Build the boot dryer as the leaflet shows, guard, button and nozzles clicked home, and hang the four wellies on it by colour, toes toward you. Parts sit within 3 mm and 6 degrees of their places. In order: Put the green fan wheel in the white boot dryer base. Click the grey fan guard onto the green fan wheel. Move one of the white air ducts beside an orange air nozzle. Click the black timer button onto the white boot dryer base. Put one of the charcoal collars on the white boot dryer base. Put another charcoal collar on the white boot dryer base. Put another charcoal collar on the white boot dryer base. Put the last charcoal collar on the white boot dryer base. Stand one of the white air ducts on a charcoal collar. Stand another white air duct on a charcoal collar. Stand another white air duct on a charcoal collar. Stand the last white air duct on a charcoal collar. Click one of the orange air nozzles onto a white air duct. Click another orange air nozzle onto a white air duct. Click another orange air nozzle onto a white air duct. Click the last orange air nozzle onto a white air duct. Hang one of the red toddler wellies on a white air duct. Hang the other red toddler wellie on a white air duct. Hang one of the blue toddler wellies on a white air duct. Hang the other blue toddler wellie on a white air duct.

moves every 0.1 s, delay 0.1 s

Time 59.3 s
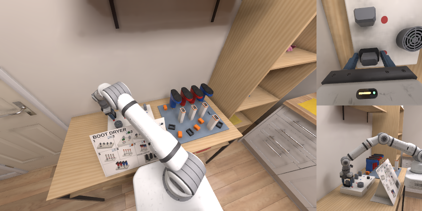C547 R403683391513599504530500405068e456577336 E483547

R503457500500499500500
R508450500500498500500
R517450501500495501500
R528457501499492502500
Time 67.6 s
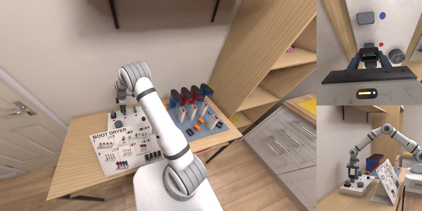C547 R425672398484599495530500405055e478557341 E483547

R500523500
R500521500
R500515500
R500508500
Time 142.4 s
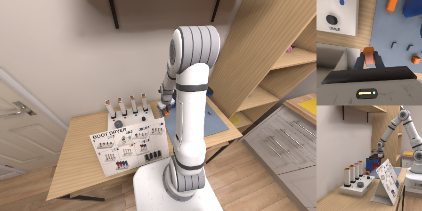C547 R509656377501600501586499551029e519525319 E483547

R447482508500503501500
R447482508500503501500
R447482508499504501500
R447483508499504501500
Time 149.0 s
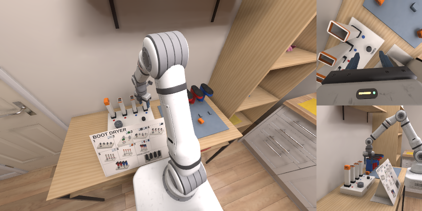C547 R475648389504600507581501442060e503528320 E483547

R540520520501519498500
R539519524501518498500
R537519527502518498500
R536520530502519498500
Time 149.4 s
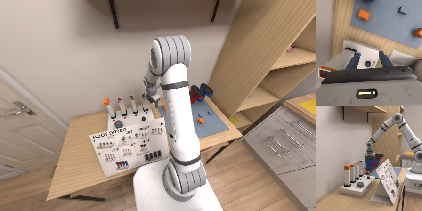C547 R492656398508599506562500422060e508532329 E483547

R534520531501519499500
R533522534501518499500
R532525534501518498500
R527532531501516498500
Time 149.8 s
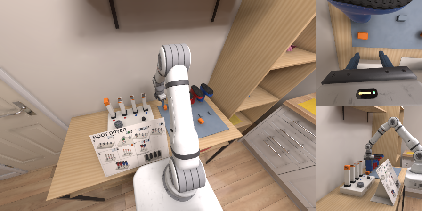C547 R507665412511599505538500408060e512541341 E483547

R522537525500513499500
R514535516500508499500
R506527507501504500500
R501514501
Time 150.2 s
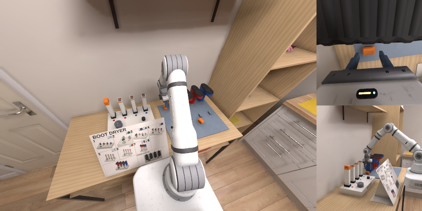C547 R515680421514599503522500403060e515554354 E483547

R500505500
R500500500
hold
hold
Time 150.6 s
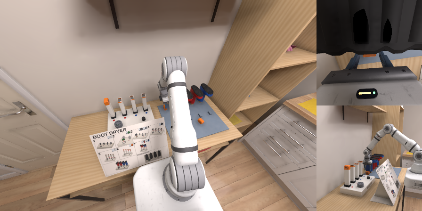C547 R515683421513599504522501402060e516556356 E483547

hold
R500509500
R500517500
R500521500
R500518500500500499500
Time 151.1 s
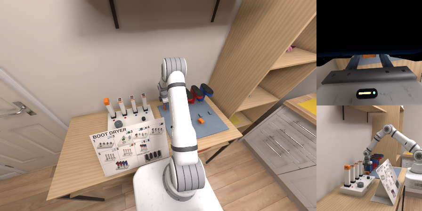C547 R515686421513599503522501402060e515558357 E483547

R501511500
R500503500500500500500
hold
R500499500500500500472
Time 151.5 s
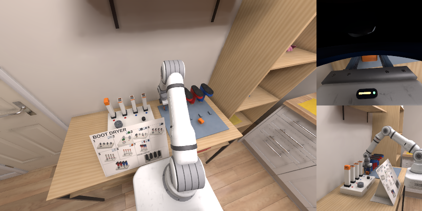C547 R515691421514599503522500402060e515562359 E483547

hold
hold
hold
hold
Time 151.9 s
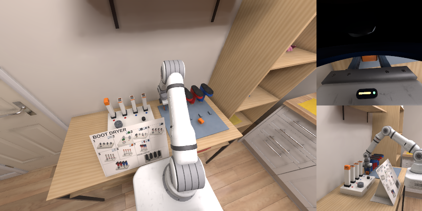C547 R515691422514599503522500402046e515562359 E483547

hold
hold
hold
R500488500
R500475499
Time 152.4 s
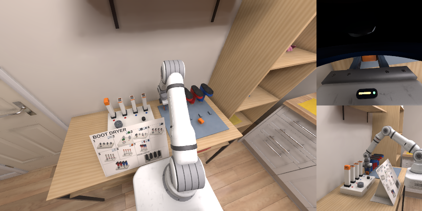C547 R515691421514599503522500402045e515562359 E483547

R498460499
R496451498
R494447498
R491447497
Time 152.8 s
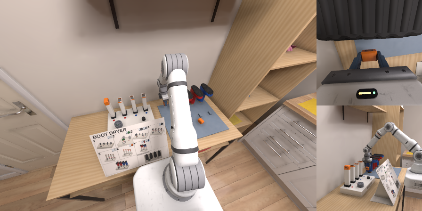C547 R514673421514599504522501402045e515553353 E483547

R486449497
R482450496
R476453493500499500500
R470457492
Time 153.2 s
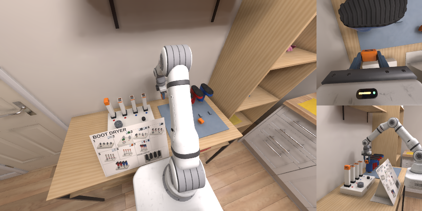C547 R508651420514599504522500402045e514542343 E483547

R463464491500499500500
R458470490499499500500
R455476488499499500500
R452480488500498500500
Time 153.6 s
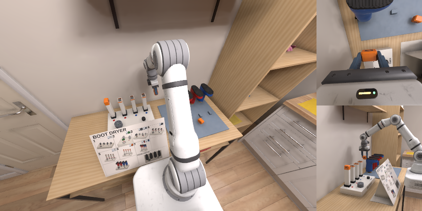C547 R491636415514599503524500403045e508536335 E483547

R451483488
R450485488500499501500
R450489487500499501500
R449491487500498500500
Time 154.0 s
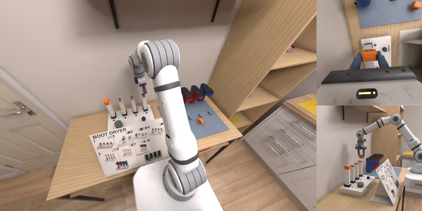C547 R470629410514599504526500403045e500535330 E483547

R448494486
R448496486
R448498487500499501500
R449500488500498501500
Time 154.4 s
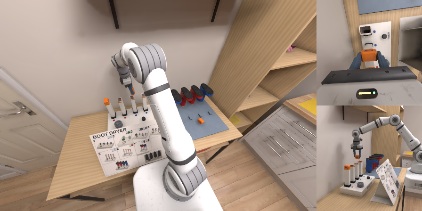C547 R448627404514599504527500404045e491538329 E483547

R450505487500498500500
R454510488500498500500
R468515492
R483517496
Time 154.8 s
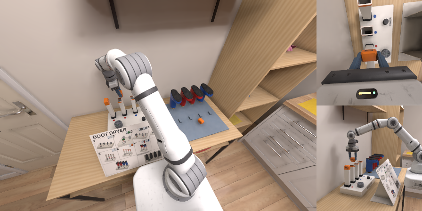C547 R428630399514599505530500405045e480544329 E483547

R494511499
R499504499
hold
hold
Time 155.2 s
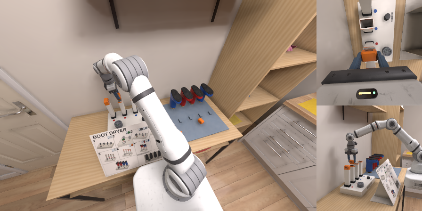C547 R425634398514599505530500405045e477546330 E483547

hold
R500500500
R500503500
R500509500
R500513500500500501500
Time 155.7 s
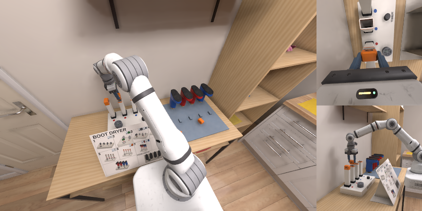C547 R425635398514599505530500405045e476546330 E483547

R500513500
R500511500
R500511500
R500513500
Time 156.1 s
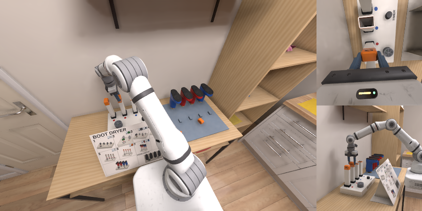C547 R425639399512599505530501405045e476548331 E483547

R500514500
R500518500
R500521500
R500518501
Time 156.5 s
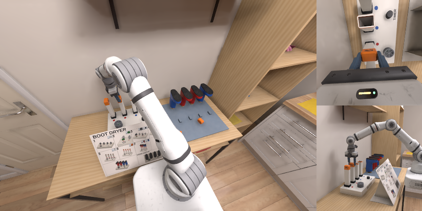C547 R424641399513599505530501405045e475548332 E483547

hold
hold
R500510500
R500502500500500500513
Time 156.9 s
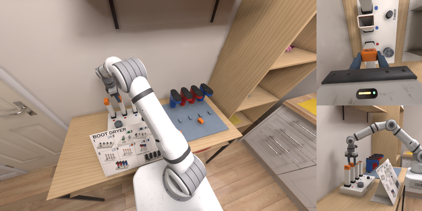C547 R424641399513599505530501405045e475549332 E483547

R500501500
hold
hold
R500499500
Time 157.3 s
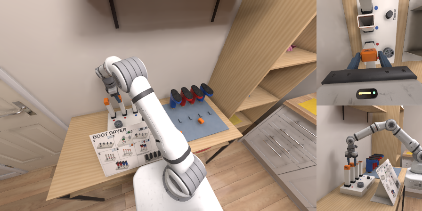C547 R425641398513599505530501405058e476548331 E483547

hold
hold
hold
R500488500
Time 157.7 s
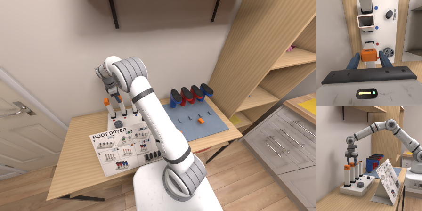C547 R425641398513599505530501405058e476548331 E483547

R501476499500500500486
R508471496500498501500
R518477492500494501500
R532490487499490502500
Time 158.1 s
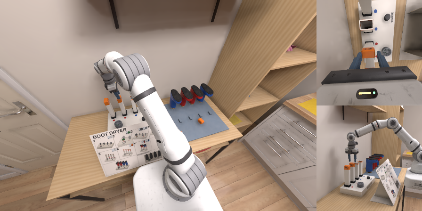C547 R427632397512599506532502405044e478544329 E483547

R543502483498487503500
R548511481498486503500
R549516480498486503500
R548519480498486503500
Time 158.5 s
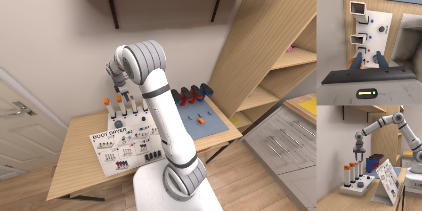C547 R445633390507600505550501413044e490533322 E483547

R547518480498486503500
R548518480497486503500
R548518480497486502500
R548518481497486502500
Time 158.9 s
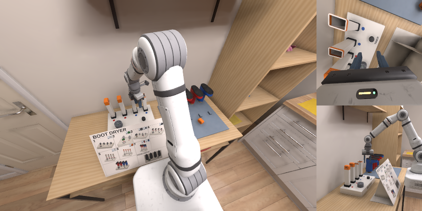C547 R466641382501600503566501425044e501527316 E483547

R547518480497485502500
R548518480497485502500
R548518480497486502500
R548518480497486501500
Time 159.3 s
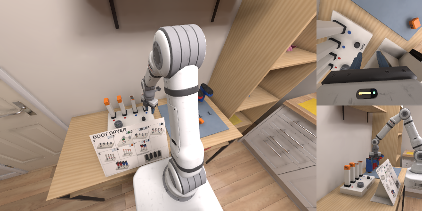C547 R486649374497600498581501441044e510524314 E483547

R548518480496485501500
R548518480496485501500
R549519480496486501500
R549519480497486501500
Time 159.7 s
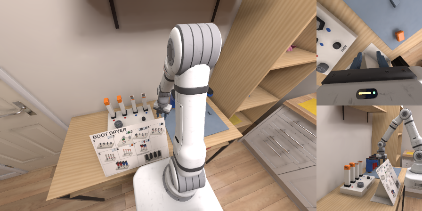C547 R507657365496600492591501460044e518523315 E483547

R548519480497485500500
R547521481496485500500
R545525481496486500500
R542531483497488500500
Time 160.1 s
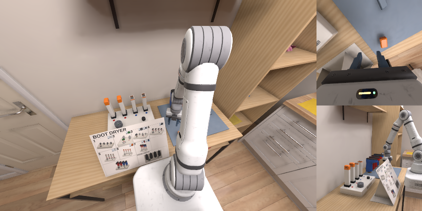C547 R527666357496599487598501480044e526525320 E483547

R536535486498490499500
R523533491498493499500
R511527496
R503515499
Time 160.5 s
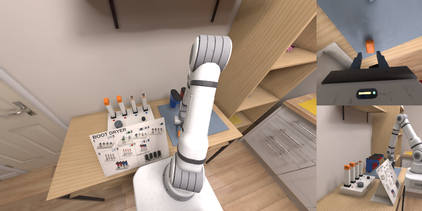C547 R540680352498599483600501492044e535532331 E483547

R501505500
hold
R500500500500499500500
hold
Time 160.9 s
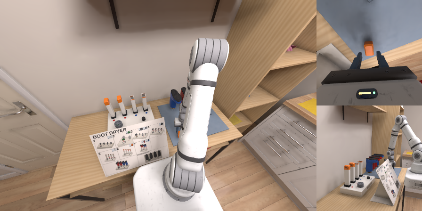C547 R541682352499599483600500492044e537535335 E483547

hold
R500508500
R500517501
R500521501
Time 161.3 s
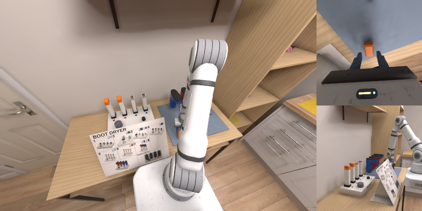C547 R541685352499599483600500493044e537536336 E483547

R500518501
R500511500
hold
hold
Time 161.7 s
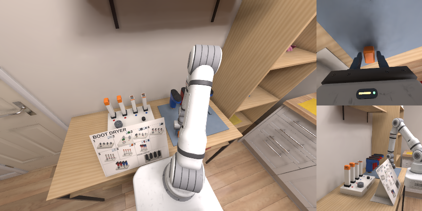C547 R540691352499598483600500493044e538542342 E483547

R500499500500500500472
hold
R500500500
hold
hold
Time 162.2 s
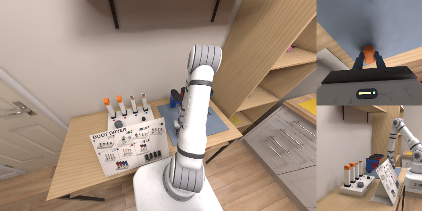C547 R540691352499598483600500493030e538542342 E483547

hold
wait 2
R499487500
R496473502
R486462507500499500500
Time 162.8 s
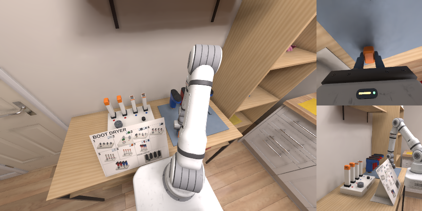C547 R540689351499598483600500493029e537540340 E483547

R477459513500497500500
R468461519500496500500
R463465521500496500500
R459470523500495500500
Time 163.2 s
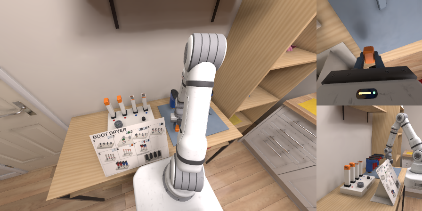C547 R531673357500599483600500496029e529530328 E483547

R457474525500495501500
R456477526499495501500
R456478526500495501500
R456478525500495501500
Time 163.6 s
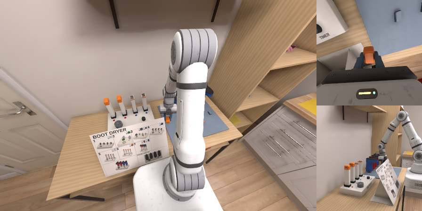C547 R513661367501598483600500504029e520527323 E483547

R456478525500495500500
R456478526500495500500
R456478526500495501500
R456478526500495501500
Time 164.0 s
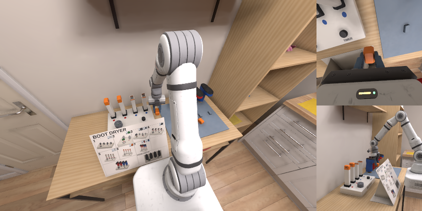C547 R494651378503598483599499511029e511528324 E483547

R456478525500495500500
R455478525500495500500
R455478526500495501500
R456478526500495501500
